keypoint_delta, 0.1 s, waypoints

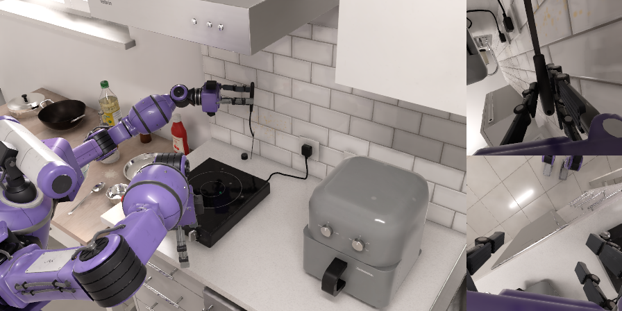R -184 884 891, 0 100 0, -11 0 99, 128. L -3 832 1571, 99 5 -10, 10 -4 99, 23. Camera 1133, -4 57 82, 100 7 0

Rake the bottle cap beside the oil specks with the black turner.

R500500500501500495500500504 L497524506498505475502503520
